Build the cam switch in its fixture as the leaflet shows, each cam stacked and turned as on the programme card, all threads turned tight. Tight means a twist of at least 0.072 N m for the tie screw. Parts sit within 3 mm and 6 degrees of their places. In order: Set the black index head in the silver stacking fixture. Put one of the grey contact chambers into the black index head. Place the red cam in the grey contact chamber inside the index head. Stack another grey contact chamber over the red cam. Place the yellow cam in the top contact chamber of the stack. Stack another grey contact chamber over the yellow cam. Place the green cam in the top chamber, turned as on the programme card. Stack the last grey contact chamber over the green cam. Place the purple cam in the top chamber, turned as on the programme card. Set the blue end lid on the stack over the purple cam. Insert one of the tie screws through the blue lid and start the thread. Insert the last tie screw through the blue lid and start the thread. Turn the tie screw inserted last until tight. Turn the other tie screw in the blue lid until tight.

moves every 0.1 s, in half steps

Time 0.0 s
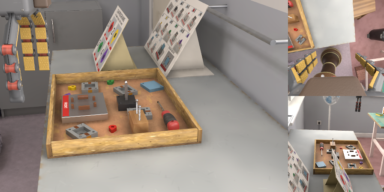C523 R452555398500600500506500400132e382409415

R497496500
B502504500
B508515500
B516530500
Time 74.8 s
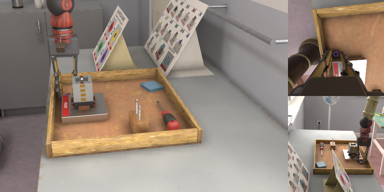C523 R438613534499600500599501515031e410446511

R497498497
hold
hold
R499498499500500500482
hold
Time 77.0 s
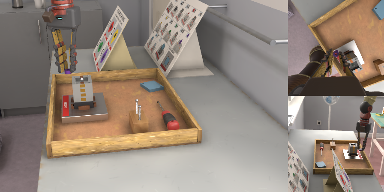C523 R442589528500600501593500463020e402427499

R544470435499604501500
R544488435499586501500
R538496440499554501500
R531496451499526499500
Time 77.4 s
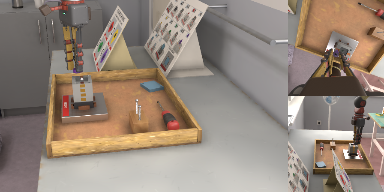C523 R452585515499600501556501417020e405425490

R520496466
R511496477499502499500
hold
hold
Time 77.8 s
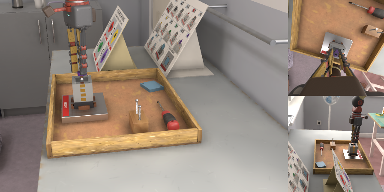C523 R455585510500600500553500415020e407425487

hold
hold
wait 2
R497500497
R497508497
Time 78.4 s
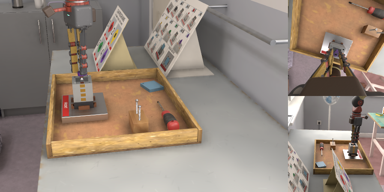C523 R455585510500600500553500415020e407425488

R497518497
R499520499
R499514499
R497506497
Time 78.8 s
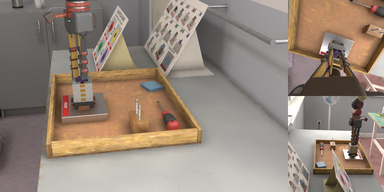C523 R455589510500600500553500415020e409428489

hold
hold
hold
R499496499500500500510
R499496499500500500507
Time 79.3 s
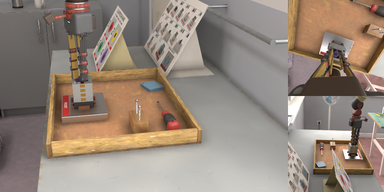C523 R455590510500600500553500415020e409428489

hold
hold
hold
hold
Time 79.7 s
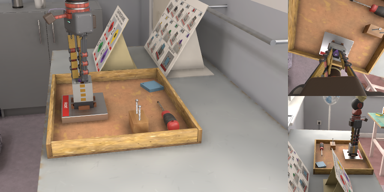C523 R455590510500600500553500415027e409428489

hold
hold
R497484497500500500540
R499470499500500500540
R505464503501500499540
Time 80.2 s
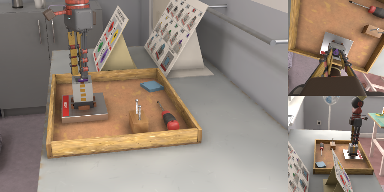C523 R455586510500600500553500415027e408427488

R512470511500500500540
R531480526500502500540
R548492543500502500540
R567500558500502500539
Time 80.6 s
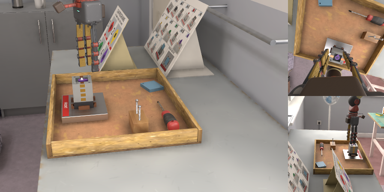C523 R462583517500600500552500415056e408427490

R578506570500502500500
R587514578501504499500
R587526578
R590536578501502499500
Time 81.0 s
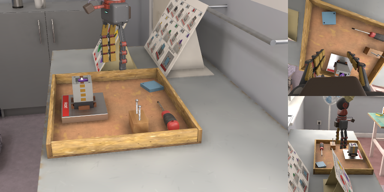C523 R481588533499600500550500414082e418438498

R592542579501502499500
R590546578
R585546575503504497500
R574544565
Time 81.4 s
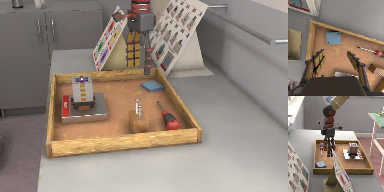C523 R499598549499600500548500413082e428458507

R559540552502502496500
R540528534
R523516520
R509504508
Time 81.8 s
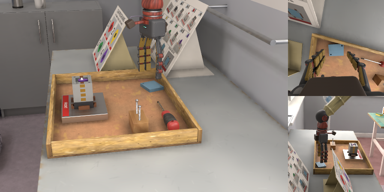C523 R507604556500600499548500412082e432473511

hold
hold
R497496497
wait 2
R499500499
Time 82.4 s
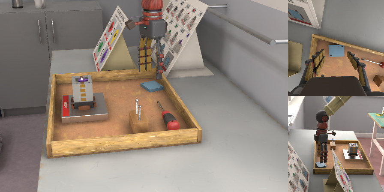C523 R507604556500600500548500412082e433473512

R499506499
R497518497
R498528494
R498534494
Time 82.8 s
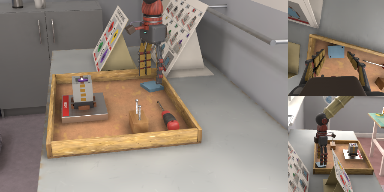C523 R507609556500600500548500412082e433476512

R500532497
R499522499
R497514497
hold
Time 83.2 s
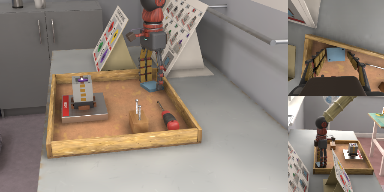C523 R508614556500600500548500412082e434481512

hold
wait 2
R497496497500502500477
hold
R497496497500500500500
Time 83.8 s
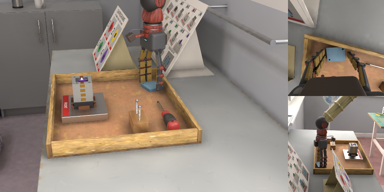C523 R507614556500600500547500412082e434481512

hold
hold
hold
hold
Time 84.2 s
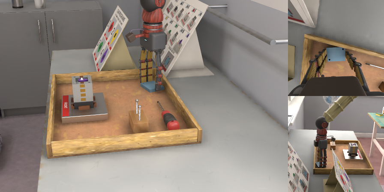C523 R507614556500600500548500412067e434481512

hold
R497492500
R497480500
R497460497
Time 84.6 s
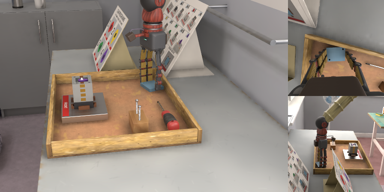C523 R507613556500600500548500412067e434480512

R497432497
R495408494
R484396485500504500500
R468400473500510503500
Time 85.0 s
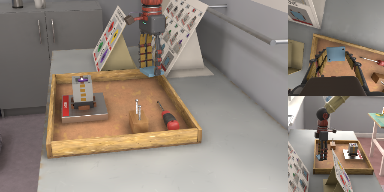C523 R506597555501600500547500412067e431467510

R445420453500514503500
R426444435499518501500
R410470419499520501500
R400486415499520501500
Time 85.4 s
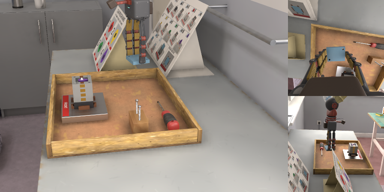C523 R493586543501600501536500407067e423447503

R396496410500520503500
R396498410500520503500
R396496410499518501500
R398496412499514501500
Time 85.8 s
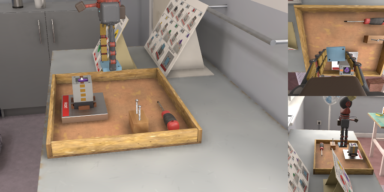C523 R472586525501600501523501403067e414434494

R408496421499508501500
R425496433
R447498456497502503500
R468498473
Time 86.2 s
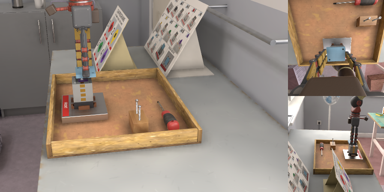C523 R456586512501600501519500402067e407427488

R485498486
hold
R497496497
hold
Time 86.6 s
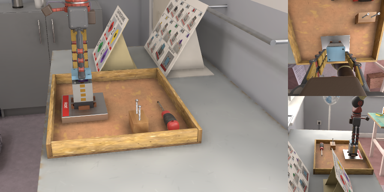C523 R455586510500600500519500402067e407426488

hold
hold
R497498500
R499506501
R499514499
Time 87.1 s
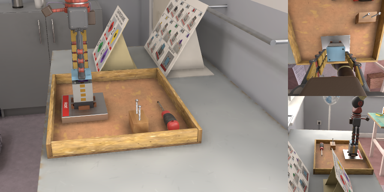C523 R455587510500600500519500402067e407427488

R499516499
R497510497
R497504497501500499500
R497498497
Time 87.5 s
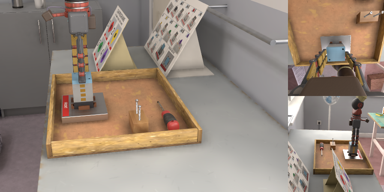C523 R455589510500600500519500402067e408428488

hold
hold
R499498499500500500525
hold
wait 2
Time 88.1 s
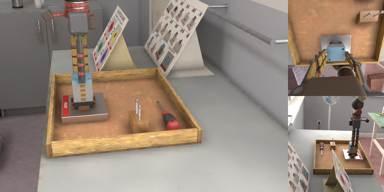C523 R455589510500600500519500402068e408428488

hold
hold
hold
hold
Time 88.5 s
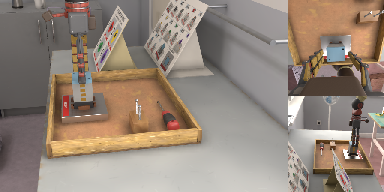C523 R455589510500600500519500402092e408429488

hold
hold
R499484499500500500460
R499470499500500500460
R499464499500498500460
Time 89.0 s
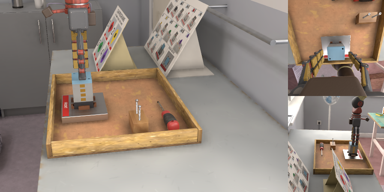C523 R455586510500600500519500402090e407427488

R499470496500492500500
R510480491500474500460
R525490483501452501460
R541498474501426501460
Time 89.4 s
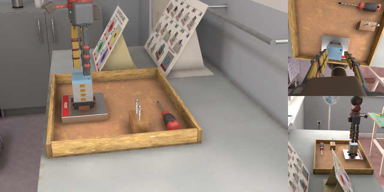C523 R458583508499600500542500409058e406425486

R555498465501406499460
R566496457501394499500
R571496453500392500500
R575496452499392499500
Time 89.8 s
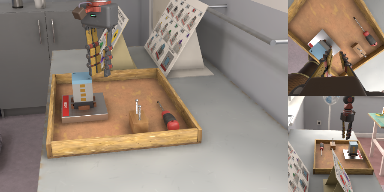C523 R470583501499600501588501452026e413428481

R578498452500396497500
R575500452500412497500
R574504453500434497500
R563518460500460497500
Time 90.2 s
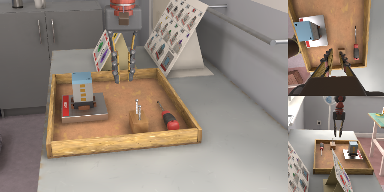C523 R488584491500600501599500516022e421434476

R550534466499482499500
R533536476
R519526486
R507512493
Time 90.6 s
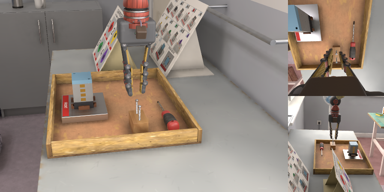C523 R495591487499600500598501520022e428441474

hold
R499496499501500499500
hold
hold
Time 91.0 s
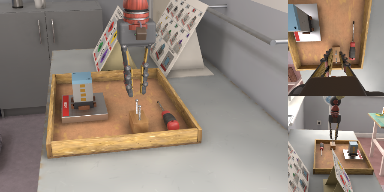C523 R495591487500600500598500520022e428442473

R497502497
R497506497
R496514498
R497518497
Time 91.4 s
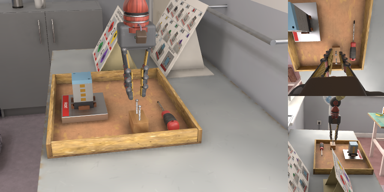C523 R495593487500600500598500520022e429443474

R497518497
R497512497
hold
hold
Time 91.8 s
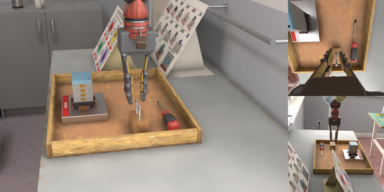C523 R495597487500600500598500520022e430445474

hold
hold
R497498497500500500478
hold
hold
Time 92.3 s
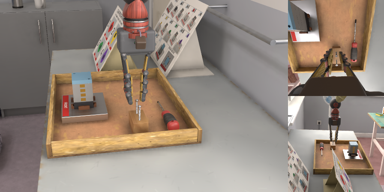C523 R495597486500600500598500520022e430445474

hold
hold
hold
R499496499
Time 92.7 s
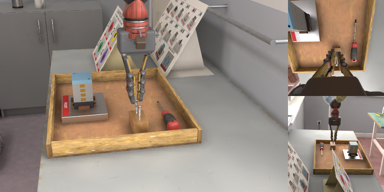C523 R495597486500600500598500520008e430445474

hold
R499494499
R499482499
R497468497
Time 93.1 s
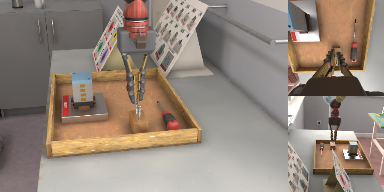C523 R495596486500600500598500520008e429445474

R497444497
R496426498500498500500
R496412501500488500500
R486412505499472501500
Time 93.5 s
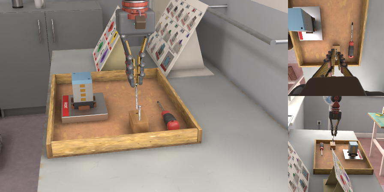C523 R494583487500600500597499523008e424436473

R472418511500444500500
R458428519500418500500
R440452526501398501500
R430474533500390503500
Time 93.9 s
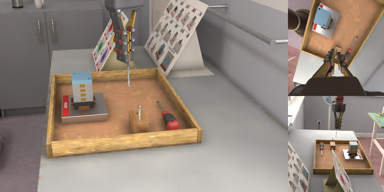C523 R487569490501600500572499569008e414425474

R423492536500386503500
R423494536500390500500
R421496535501404501500
R423496534501424501500
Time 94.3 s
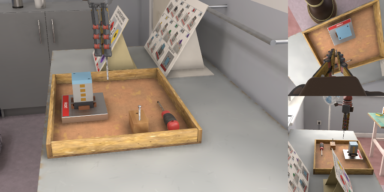C523 R471568498500600499505501600008e405419477

R433496530501454501500
R446496524501478501500
R462498515
R475498508
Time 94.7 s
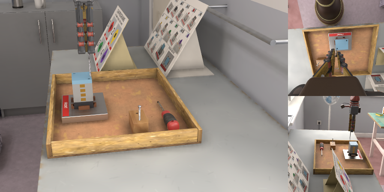C523 R460568504500600500483500599008e399417480

hold
hold
R499496499
Re514494507
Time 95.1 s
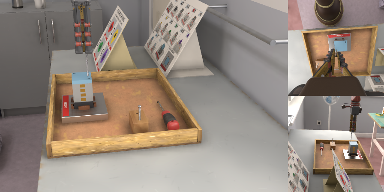C523 R459568504500600500483500599008e399416480

hold
hold
hold
hold
R500496497
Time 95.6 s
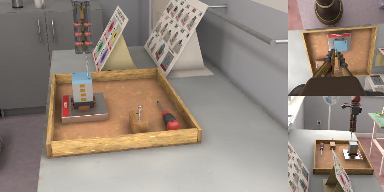C523 R459568504500600500484500599008e399416480

R502498496
hold
R500502497
R499506499
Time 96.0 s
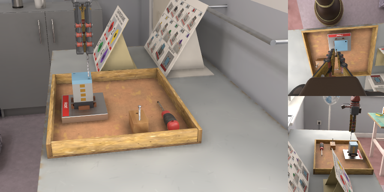C523 R459569504500600500484500599008e400416480

R497510497
R497508497
R499506499
hold
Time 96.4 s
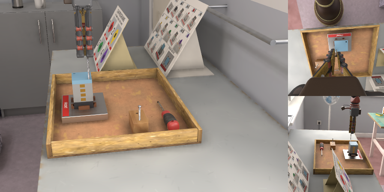C523 R459571504500600500484500599008e401417481

hold
hold
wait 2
R497508497
R497520497
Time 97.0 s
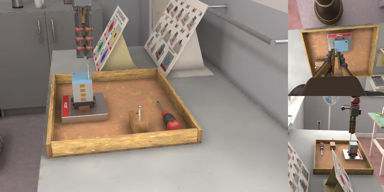C523 R459571504500600500484500599008e401418481

R496528498
R497528500
R497528500
R499528499
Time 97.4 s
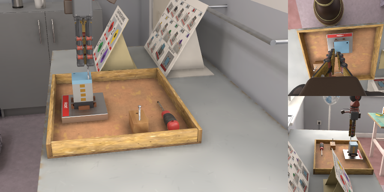C523 R459578504499600500484500599008e405422482

R499528499
R497530497
R496526498
R496520498
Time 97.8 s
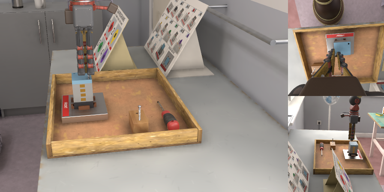C523 R459584504499600500484500599008e409426484

R497514500
R499508499
R499502499501500499500
R497498497
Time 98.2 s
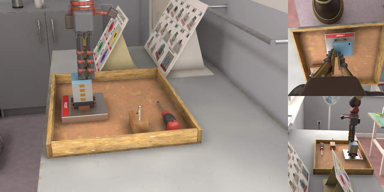C523 R459587504500600500484500599008e410427484

hold
hold
R497498500500546500500
R499498501500594500500
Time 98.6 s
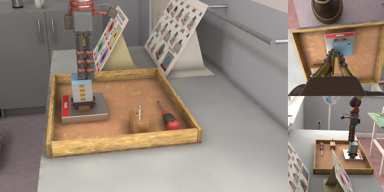C523 R459587505500600500494500600008e410427484

R498498504500618500500
R500498503500618500500
R501498501500618500500
R503498500500618500500
